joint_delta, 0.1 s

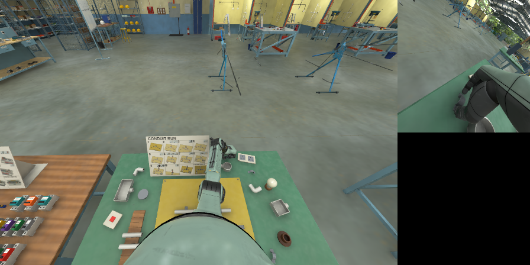R joints 11 33 53 -33 -67 65, 722 -226 11, 0 -1 -100, 37 -93 0, 22, tips 19 27 148, 20 85 150, 8 52 89, -13 48 80. Torso joints 780. Base. Head 0 45. Camera 111 0 891, 71 0 -71, 0 -100 0

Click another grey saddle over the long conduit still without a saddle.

R500499502500500500496t500504500i500496500m500500499r500500500 B500500500
